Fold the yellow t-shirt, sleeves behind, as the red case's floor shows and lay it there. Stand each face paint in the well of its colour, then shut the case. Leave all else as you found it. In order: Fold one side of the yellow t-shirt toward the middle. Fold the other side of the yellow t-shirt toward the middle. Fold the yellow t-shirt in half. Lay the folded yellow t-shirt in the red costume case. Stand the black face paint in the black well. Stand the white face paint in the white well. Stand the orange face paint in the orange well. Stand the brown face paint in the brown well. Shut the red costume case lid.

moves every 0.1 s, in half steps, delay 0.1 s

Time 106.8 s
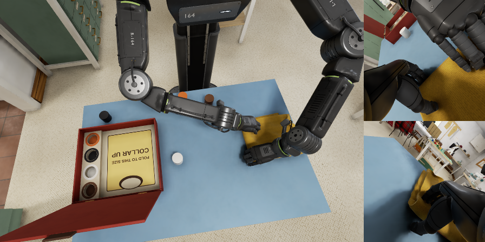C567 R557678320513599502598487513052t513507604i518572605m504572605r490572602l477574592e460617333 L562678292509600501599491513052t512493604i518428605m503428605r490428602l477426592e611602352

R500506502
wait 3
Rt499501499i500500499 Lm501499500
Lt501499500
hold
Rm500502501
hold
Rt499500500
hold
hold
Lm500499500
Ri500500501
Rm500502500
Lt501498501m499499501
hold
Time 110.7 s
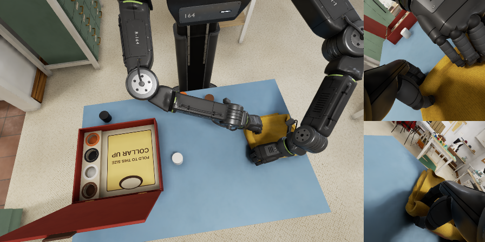C567 R560677321507600501599493513025t512519604i517557605m503558604r490555603l477560592e465615332 L566678292507600501599493513023t512481604i518445606m503447606r490448603l477442592e613602353

R507506504t500505500i500497501m500497501r500494499l500495500 L509506504t500494500i500507500m500507500r500506499l500505500
R507504504t501505500i500497501m500497501r500493499l500494500 L509506504i500507499m500507499r500506499l500506500
Rt501506500i500496501m500497501r500493499l500494500 L509506504t500494500i500507500m500506500r500506499l500506500
Rt501506500i500495500m500497501l500494500 L505506503i500508499m500507499r500505500l501506500
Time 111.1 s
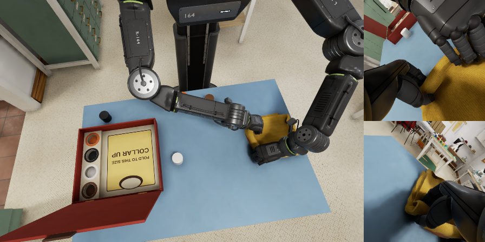C567 R562677321506600501599493513017t512523605i517552605m503553604r489550602l477553592e467615332 L567678292507600501599493513014t513478605i518450606m503453606r490454602l476448592e614602354

Rt501506500i500495500m500496501r500494500l500494500 Lt500498499i500507499m500507499r500505500l501506500
Rt501507500i500494500m500496501r500494500l500494500 Lt500496499r500505500l500506500
Rt501509499i500493499m500495500r500494500l500494500 L504504503t501482495i499510496m501506497l500507500
Rt501504499i500492499m500495500r501494499l501494500 L504504503t503469489i498516493m501508495r500503499
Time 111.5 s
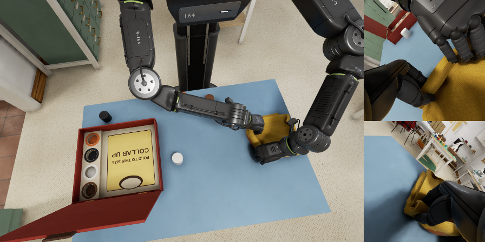C567 R562677321506600501599493513012t512525606i518549606m503549605r489545603l476546592e467615332 L568678292507600501599493513010t513479605i518454606m503457607r489459603l477456592e614602354

Ri500492498m500494499 Lt504462482i498520490m501510493
Rt501509498i500496499m500499500r501497499l501499499
Rt503524493i499491496m501497498 Lt504465483i499520490
R496506501500500500500t504536485i498485492m501494496r500498499 Lm497511494r502507497
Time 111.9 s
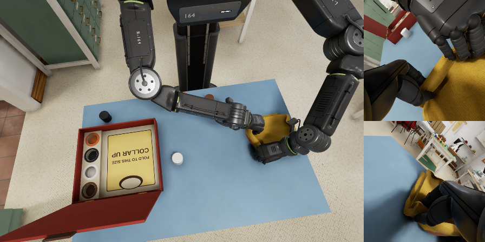C567 R563677321506600501599494513009t512523606i518545606m503546605r489541603l477540592e467615332 L568678292507600501599493513005t513473604i517455606m507457606r489459603l477461592e614602354

Rt506540480i498480490m501491496
Ri497480490r501493497 Li498520490
hold
Rm500492496l500499500
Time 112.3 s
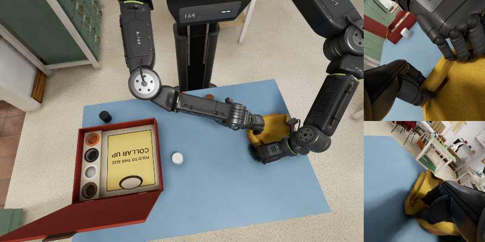C567 R562677321507600501599493513003t512530605i519546606m504546605r489543604l477542591e467615332 L568678292507600501599493513004t514473604i518456606m507457606r489460603l477461592e615602354

Ri497479490
hold
Rm501492496
Rr502493497
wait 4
R498500502499500504500 L500498502
R498494502499500506500 L500490502500500502500
R498486502498500508500 L500482502499500504500
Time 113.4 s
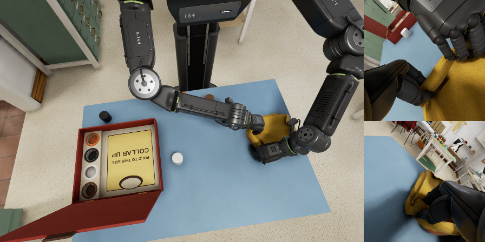C567 R562677321506600501599493513003t511530605i518546606m504545605r489542603l477541591e467615332 L568678292507600501599493513004t514473604i518456606m507457606r489461603l477461592e615602354

R498480502498500510500 L498476502
R499472504498500510500 L496470501499498504500
R497468504498500510500r502494497 L493468503501498504500
R497466504498500508500 L493466503
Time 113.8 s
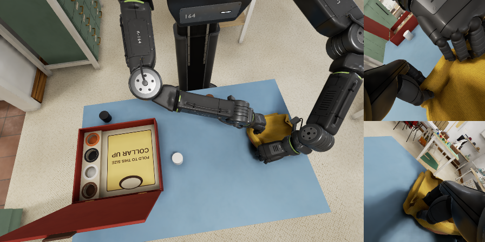C567 R562674321501600500599499513003t511530605i518545606m504545605r489541603l477541591e468612330 L568674292505600501599495513004t514473605i518456606m507457606r490461603l477461592e616601355

R496464501500500508500 L492464500500500502500
R496464501500500508500 L490462500500500502500
R494462501500500510500 L488460500
R491462502498500510500 L485460501500500502500
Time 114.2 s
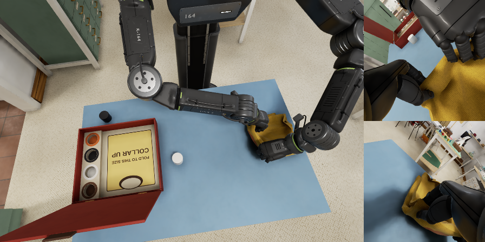C567 R562668321496600500599504513003t512530605i518545606m504545605r489541603l477541591e469608328 L567668292503600501599497513004t514473605i518456606m507457606r490461603l477461592e618598356

R489460502498500510500 L486460499500500502500
R487462501498500508500 L486462499
R485464501498500508500 L484464499500500502500e499484494
R485466501500500508500 L484466499m497511494e498482491
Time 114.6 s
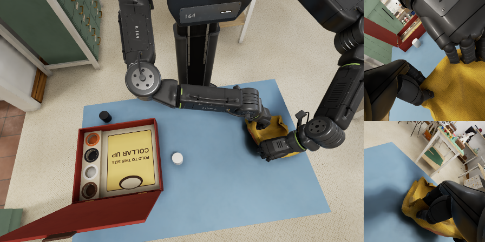C567 R560662321490600499599510513003t512530605i518545606m504545605r489541603l477541591e469604327 L565662292502600500599498513004t514473604i518456606m507457606r490461603l477461592e619596355

R486468499500500508500 L484466499500500502500
R486470499498500508500 L484468499t503465482
R485474501498500508500 L486472499500500502500i497521490m499512494
R485476501499500506500 L485476501
